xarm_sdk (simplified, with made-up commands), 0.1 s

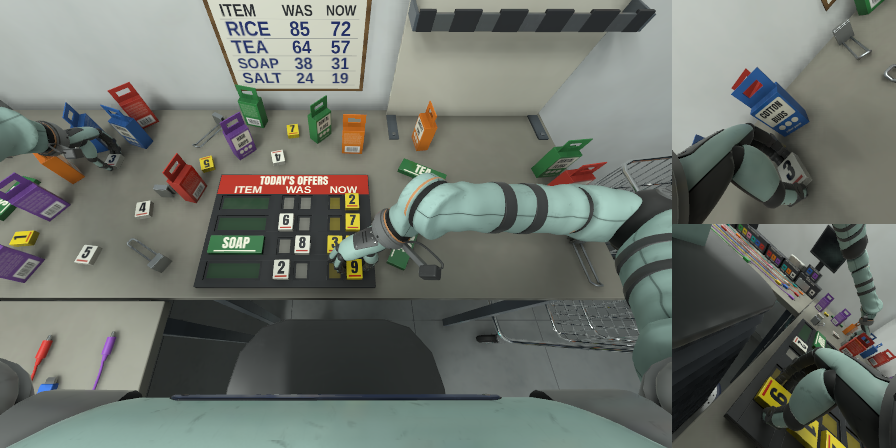R 286 -32 29, -12 0 -99, -1 100 0, 30, tips 12 16 105, 18 58 105, 3 58 105. L 567 552 14, 0 0 -100, -100 0 0, 32, tips 13 -14 104, 17 -59 105, 3 -60 105. Base. Head 0 54. Camera 142 1 503, 45 0 -89, 0 -100 0
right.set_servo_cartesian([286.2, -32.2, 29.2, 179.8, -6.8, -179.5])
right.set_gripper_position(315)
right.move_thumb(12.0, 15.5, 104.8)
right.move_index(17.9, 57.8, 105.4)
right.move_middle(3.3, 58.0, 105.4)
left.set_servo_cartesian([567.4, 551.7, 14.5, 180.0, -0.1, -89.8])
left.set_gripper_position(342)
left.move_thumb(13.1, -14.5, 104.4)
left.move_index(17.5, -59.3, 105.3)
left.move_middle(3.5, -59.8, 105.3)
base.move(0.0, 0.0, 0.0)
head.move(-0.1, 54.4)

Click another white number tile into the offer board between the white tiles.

right.set_servo_cartesian([286.2, -32.4, 36.0, 179.8, -6.8, -179.5])
right.set_gripper_position(409)
right.move_thumb(13.0, 12.5, 104.8)
right.move_index(17.9, 63.3, 105.4)
right.move_middle(3.3, 64.2, 105.4)
left.set_servo_cartesian([567.2, 551.7, 14.5, 180.0, -0.1, -89.8])
left.set_gripper_position(189)
left.move_thumb(14.7, -36.4, 98.9)
left.move_index(16.9, -44.9, 101.9)
left.move_middle(3.7, -51.6, 102.9)
